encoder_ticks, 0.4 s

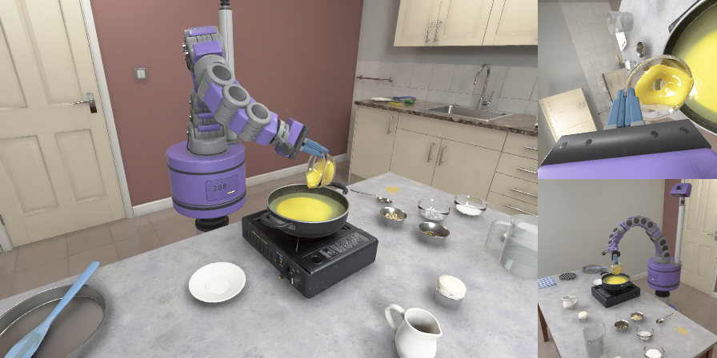R joints 12 12 5 23 65 22 144, 626 101 324, 32 84 -43, -13 -41 -90, 4. Torso joints 63. Base. Camera 1213 -454 583, -77 50 -40, 54 84 0
2183,2188,2106,2311,2785,2303,3686,4,63,0,0,2048

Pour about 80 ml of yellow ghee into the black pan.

2215,2193,1992,2265,2715,2335,3824,0,63,0,0,2048
